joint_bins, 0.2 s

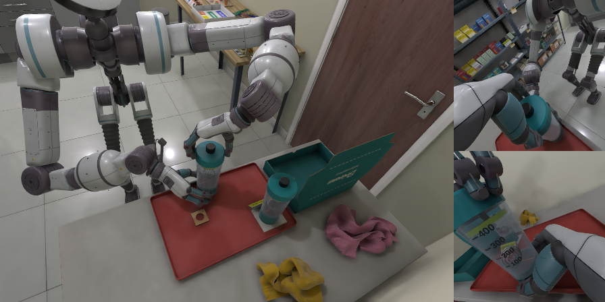R joints 63 17 -57 117 17 -53 93, 613 263 40, -2 87 -49, 100 4 2, 71, tips 21 9 153, 30 100 155, 6 100 154. L joints -24 116 59 106 141 -74 -75, 607 275 223, 1 -2 -100, 29 96 -1, 89, tips 21 -3 153, 30 -114 154, 6 -111 154. Torso joints 385. Base. Camera 1112 94 824, -61 29 -74, 33 94 9

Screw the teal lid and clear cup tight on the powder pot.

128 128 128 128 128 128 128 120 128 128 128 128 128 128 128 128 128 116 148 135 112 134 84 61 159 128 128 128 128 128 128 128 128 128 128 128 128 128
